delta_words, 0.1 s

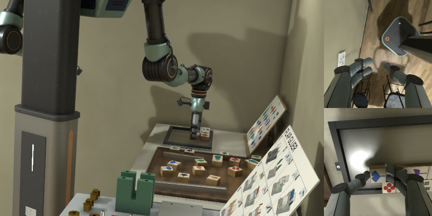R 175 519 1961, -1 100 0, 13 0 99, 31, tips 0 -24 145, 12 24 146, -12 24 146. L -376 441 2026, 0 100 0, 10 0 -100, 25, tips 0 22 145, 12 -21 146, -12 -21 146. Base. Camera 560, 2 21 98, 100 -9 0

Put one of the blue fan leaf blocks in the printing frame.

R right 1 down 7 tipaway 0 close 15t500508498i500494498m500494498 L right 0 open 1t500501499i500500500m500500500 B500500500
